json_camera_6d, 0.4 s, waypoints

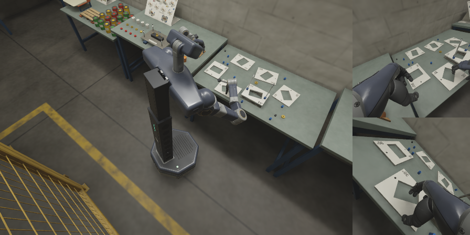R 454 -243 1631, 0 54 84, 40 -77 49, 60, tips 15 9 124, 24 84 126, 6 85 125, -10 40 66, -21 39 60. L 210 -549 1555, 27 76 59, -76 54 -35, 19, tips 15 -23 125, 15 -70 126, 6 -43 74, -10 -41 66, -21 -39 59. Base. Camera 2105, 0 -54 -84
{"right": {"position": [0.454, -0.243, 1.631], "rotation": [-0.917, -0.337, 0.213, 0.398, -0.773, 0.494], "gripper": 0.060, "thumb": [0.015, 0.009, 0.124], "index": [0.024, 0.084, 0.126], "middle": [0.006, 0.085, 0.125], "ring": [-0.010, 0.040, 0.066], "little": [-0.021, 0.039, 0.060]}, "left": {"position": [0.210, -0.549, 1.555], "rotation": [0.588, 0.352, -0.728, -0.762, 0.544, -0.352], "gripper": 0.019, "thumb": [0.015, -0.023, 0.125], "index": [0.015, -0.070, 0.126], "middle": [0.006, -0.043, 0.074], "ring": [-0.010, -0.041, 0.066], "little": [-0.021, -0.039, 0.059]}, "base": [0.000, 0.000, 0.000]}

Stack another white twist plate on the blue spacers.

{"right": {"position": [0.454, -0.216, 1.673], "rotation": [-0.917, -0.333, 0.218, 0.398, -0.772, 0.496], "gripper": 0.060, "thumb": [0.015, 0.009, 0.124], "index": [0.024, 0.084, 0.125], "middle": [0.006, 0.085, 0.125], "ring": [-0.011, 0.040, 0.066], "little": [-0.021, 0.039, 0.060]}, "left": {"position": [0.210, -0.549, 1.555], "rotation": [0.588, 0.352, -0.728, -0.762, 0.544, -0.352], "gripper": 0.019, "thumb": [0.015, -0.022, 0.125], "index": [0.015, -0.070, 0.126], "middle": [0.006, -0.044, 0.074], "ring": [-0.010, -0.041, 0.066], "little": [-0.021, -0.039, 0.059]}, "base": [0.000, 0.000, 0.000]}
